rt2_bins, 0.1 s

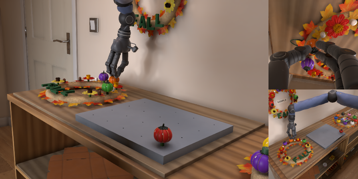R 996 -59 113, 2 22 -98, -99 10 0, 9, tips 0 -16 175, 15 15 177, -15 17 177. Camera -161 -802 372, 85 47 -24, 49 -87 3

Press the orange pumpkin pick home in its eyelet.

0 128 128 128 128 128 128 240 128 127 128 128 129 128 128 128 128
